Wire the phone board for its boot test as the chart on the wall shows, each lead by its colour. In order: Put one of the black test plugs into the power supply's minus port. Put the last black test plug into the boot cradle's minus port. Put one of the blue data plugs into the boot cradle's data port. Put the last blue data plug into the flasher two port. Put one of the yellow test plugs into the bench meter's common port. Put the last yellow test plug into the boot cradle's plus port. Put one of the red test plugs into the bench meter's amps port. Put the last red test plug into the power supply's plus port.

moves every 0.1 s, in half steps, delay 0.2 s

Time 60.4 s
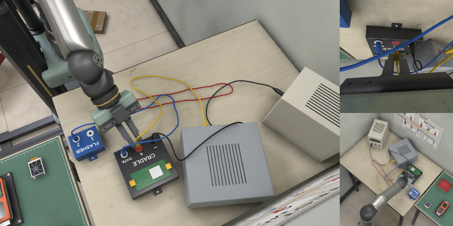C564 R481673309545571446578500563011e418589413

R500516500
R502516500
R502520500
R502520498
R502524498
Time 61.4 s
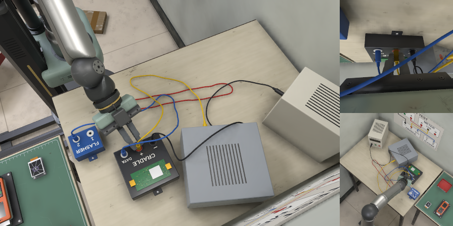C564 R481677309545570445578500563011e419590410

R500498500
hold
hold
R500498500500500500512
hold
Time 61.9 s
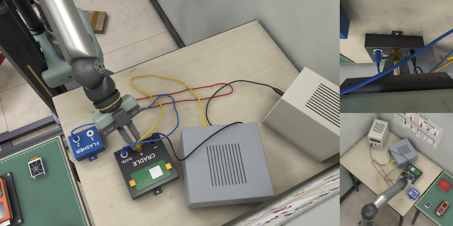C564 R481677309545571446578500563011e419590411

hold
hold
R497496505
R485478519500498502500
R476460533501496506500
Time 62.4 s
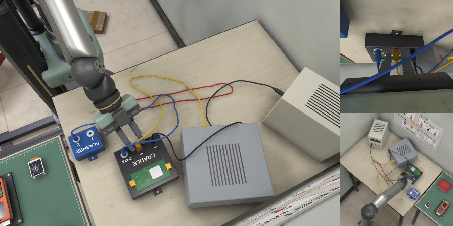C564 R481677309545571446578500563023e419590411

R479462537508488521500
R484472532515480538500
R487480527517476548500
R491480526518474552500
R495484529520472551500
